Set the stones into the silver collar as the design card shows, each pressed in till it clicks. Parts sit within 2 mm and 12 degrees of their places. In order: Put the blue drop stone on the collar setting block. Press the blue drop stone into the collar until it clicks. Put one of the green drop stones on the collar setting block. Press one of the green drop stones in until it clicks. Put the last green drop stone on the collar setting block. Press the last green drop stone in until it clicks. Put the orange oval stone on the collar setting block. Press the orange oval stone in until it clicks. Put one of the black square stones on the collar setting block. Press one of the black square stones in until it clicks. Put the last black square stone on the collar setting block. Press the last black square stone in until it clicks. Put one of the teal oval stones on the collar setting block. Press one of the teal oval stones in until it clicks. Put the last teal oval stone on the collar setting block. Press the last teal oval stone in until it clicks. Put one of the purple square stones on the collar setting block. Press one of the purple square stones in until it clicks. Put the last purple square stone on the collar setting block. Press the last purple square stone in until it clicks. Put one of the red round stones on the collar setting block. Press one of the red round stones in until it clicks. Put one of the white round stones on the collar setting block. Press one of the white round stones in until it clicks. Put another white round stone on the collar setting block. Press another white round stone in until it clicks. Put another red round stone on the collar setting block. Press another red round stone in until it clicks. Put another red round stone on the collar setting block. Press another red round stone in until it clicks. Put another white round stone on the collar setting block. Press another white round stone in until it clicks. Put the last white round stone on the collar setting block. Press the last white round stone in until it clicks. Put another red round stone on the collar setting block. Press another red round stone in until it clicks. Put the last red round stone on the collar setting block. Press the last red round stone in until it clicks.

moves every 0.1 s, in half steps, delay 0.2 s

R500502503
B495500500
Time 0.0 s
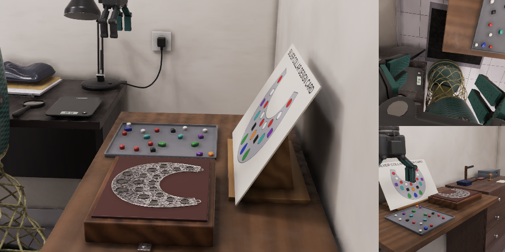C521 R447572645501600501477501403112e383475560

B483500500
B472500500
B469500500
R492492477 B477500500
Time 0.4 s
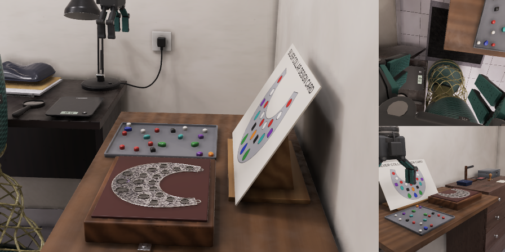C521 R439573652500600499477499403112e376475559

hold
hold
hold
hold
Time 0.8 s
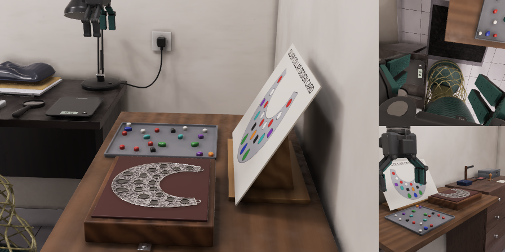C521 R436572648501600501477501403112e369474556

hold
hold
hold
hold
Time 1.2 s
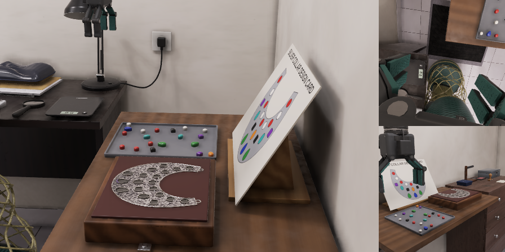C521 R435572648501600501477501403112e369474556

hold
hold
hold
R504500495
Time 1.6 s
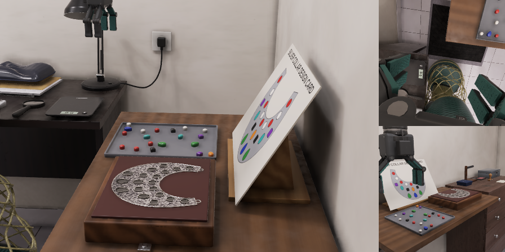C521 R435572648501600501477501403112e369474557

R510498483500498500500e507508480
R519498467500496500500e515514464
R527500453502494501500e519520447
R534504441503492500500e522526437
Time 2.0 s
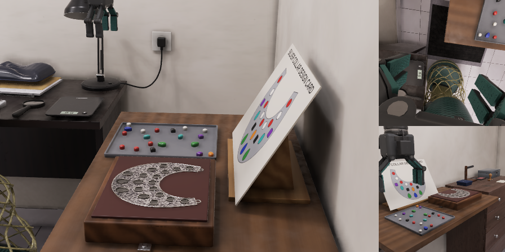C521 R438571643501600501479501402112e370476553

R538506429501492498500e525532426
R544510418500492500500e525540419
R547516410500492500500e524546413
R547522403500492500500e522552409
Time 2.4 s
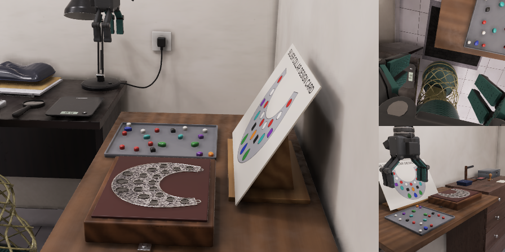C521 R445573630501600502484502401112e376483537

R545528396500492500500e521554408
R543532395498494499500e517558410
R539536397498494499500e512558417
R533538402497496500500e508556426
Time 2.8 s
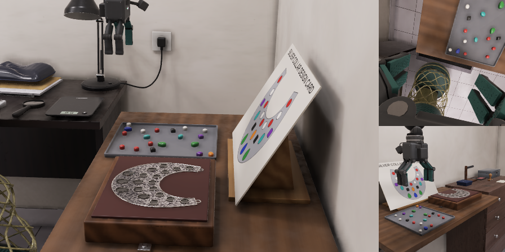C521 R456580605501600502490502400112e380495517

R527538413497496500500e505552436
R522536424e503546445
R516530438497498500500e501538456
R510522453e500528470
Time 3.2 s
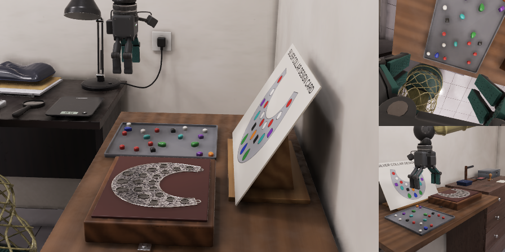C521 R461587588500600502493502400112e381507502

R507514470e499518482
R502506487497500500500e500508493
Re503502500
hold
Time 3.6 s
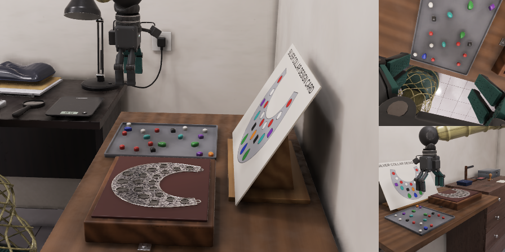C521 R463591581500600500494500400112e381511497

hold
R500500503500500500460
R500504510501502496460
R499510522500504493460
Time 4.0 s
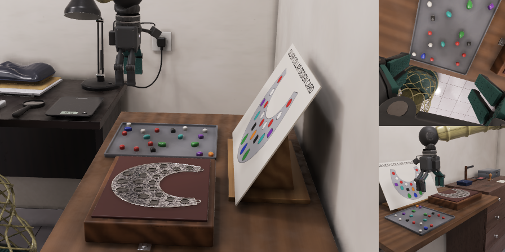C521 R463590581500600500494500400111e381511497

R498528536498504489460
R499550549498506486460
R500574554499508484466e528498533
R497588550499508484500e534504535
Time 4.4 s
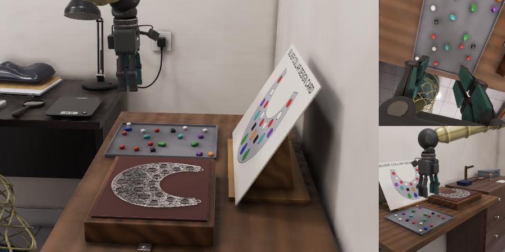C521 R463597588507600499490500400046e383509502

R497588538498508483500e531504533
R497576525498508483500
R496562515499506484500
R498550506500506487500
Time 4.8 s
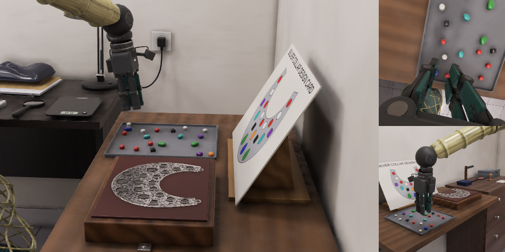C521 R463614596519598496484499401024e390509509

R499534502499504492500e509500512
R497520500499502494500
hold
hold
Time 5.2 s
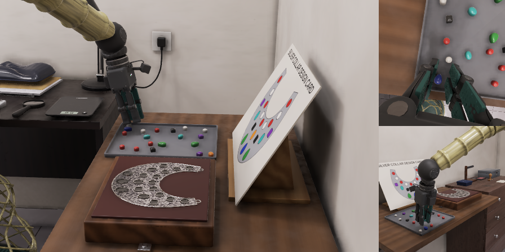C521 R462623597525597495481500402024e392509512

hold
R500500500
R500502500
R499504502
R498508503
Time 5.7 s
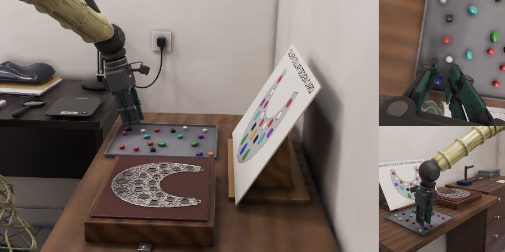C521 R462623597526597495481500402024e392509512

R498510503
R499510502
R500508500
R500508500
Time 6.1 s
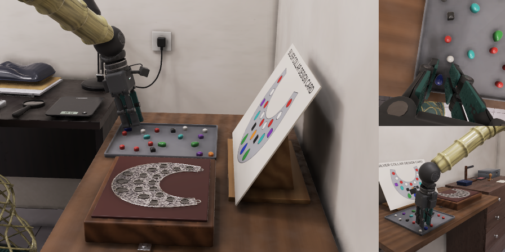C521 R462625598525597495481500402024e392509513

R500506500
R500504500
R500504500
R499504502
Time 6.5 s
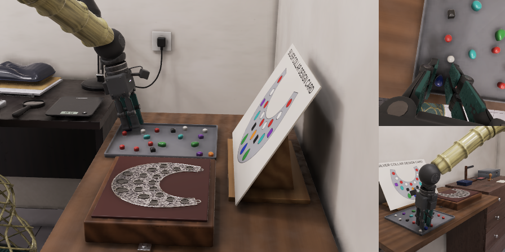C521 R462626598525597495481500402024e393509513

R499504502
R500502500
R500502500
R500504500
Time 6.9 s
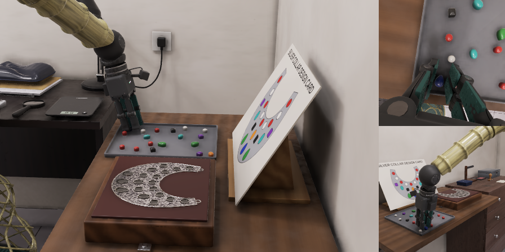C521 R462627598525597495481500402024e393510514

R500504500
R500502500
R500500500
hold
hold
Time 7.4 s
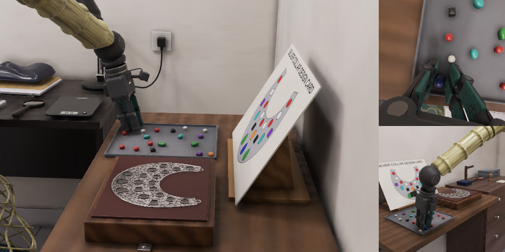C521 R462627598525597495481500402024e393510514

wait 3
R502498501498498499500
R502496501
hold
hold
R501500498500500500485
hold
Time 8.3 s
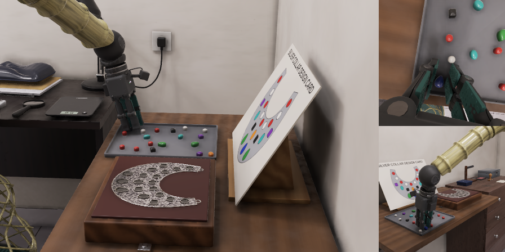C521 R462627598526596495482500402024e393509514

hold
R499500502
hold
hold
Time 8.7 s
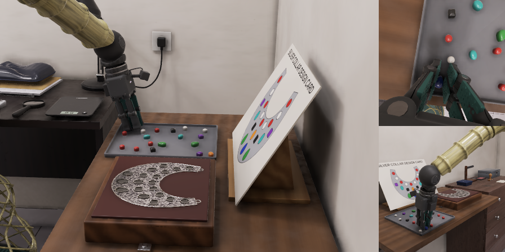C521 R462627598526596495482500402016e393509514

hold
R500486500
R501468496
R502448474
R505434446500498500500e450492446
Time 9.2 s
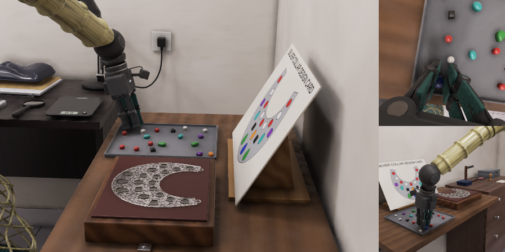C521 R462623597526596495482500402016e392508513

R507432413e437502421
R509442390500496503500e431510412
R512452380e429518410
R513462375500496500500e430524416
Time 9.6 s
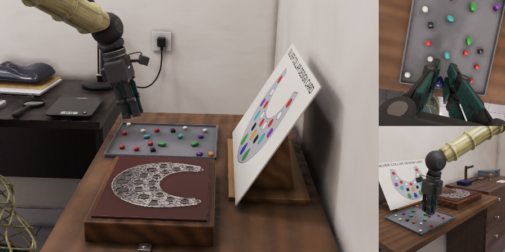C521 R464609577526597496485500401016e379508498

R514468371498496499500e431528422
R512472370498496499500e435532427
R514478371499496502500e440536433
R514482371499496502500e444536441
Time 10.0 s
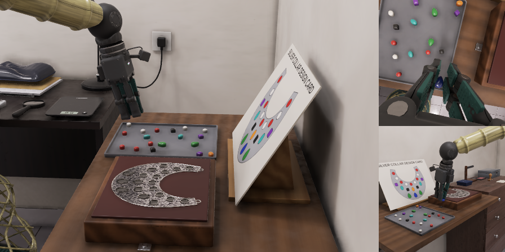C521 R466603553526596497487500401016e364514480

R514486371498496499500e445538447
R512486370498496499500e448538449
R512490370497496500500e453538455
R514496371497496500500e461538461
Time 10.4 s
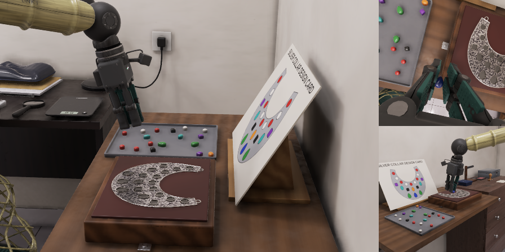C521 R469600525526597498491500400016e351523468

R513502385498496499500e468536469
R510506403498496499500e476530475
R507510423498496499500
R507514443
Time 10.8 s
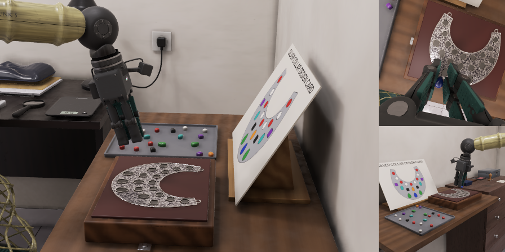C521 R471600499526597499494500400016e344531461

R505514466
R504512485
R501506496
hold
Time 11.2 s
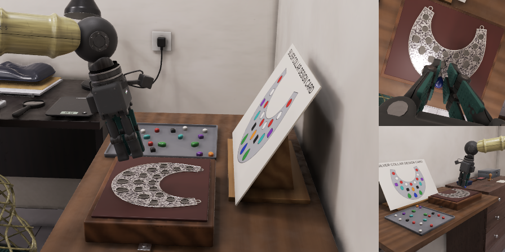C521 R472603491526596499495500400016e343533459

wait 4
R500498503
hold
R500498503
hold
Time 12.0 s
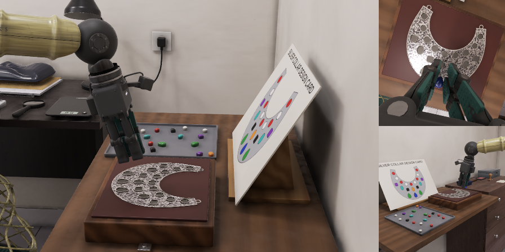C521 R472603491526596498495500400016e343533459

hold
R499510502
R498524503500498503500
R496538502e505518494
R496542502500500500500
R496534502
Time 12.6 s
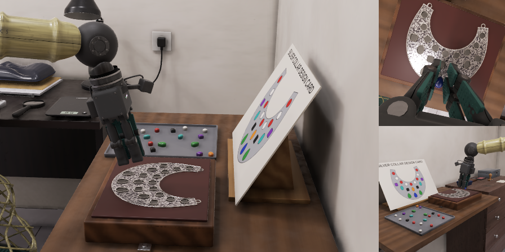C521 R472608491525597499496500400016e344535458

R498520503
hold
hold
hold
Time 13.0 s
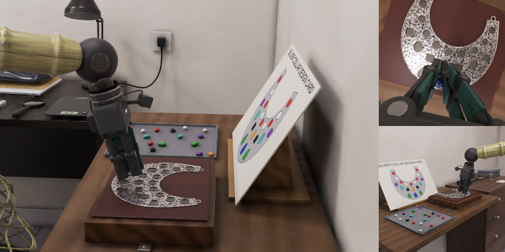C521 R471613491526597499496500400016e344537458

R500502500
R498506499
R498506499
R499504502
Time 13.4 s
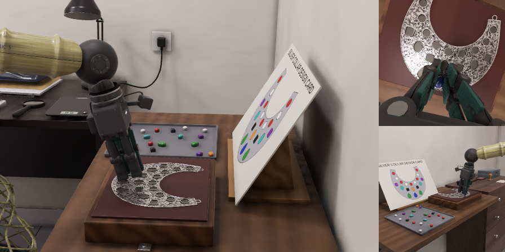C521 R471614491526597499496500400016e344537457

R500504503
R500504503
hold
hold
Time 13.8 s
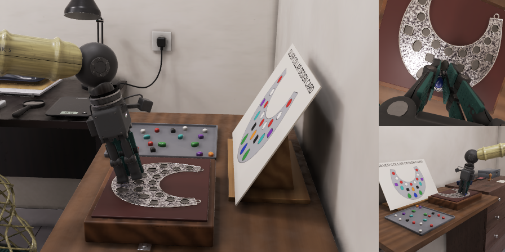C521 R471615491526597499496500400016e344537457

R499500502500500500510
R499500502500500500506
hold
R500500500
R500498500
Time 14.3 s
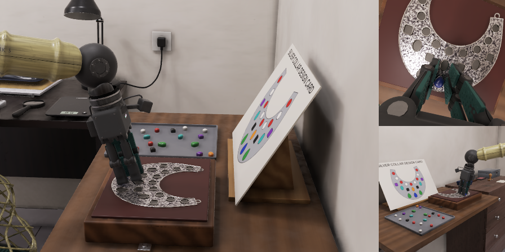C521 R471615491526597499496500400022e344537457

R502490501
R504482501
R509484502
R510488503
R508494503
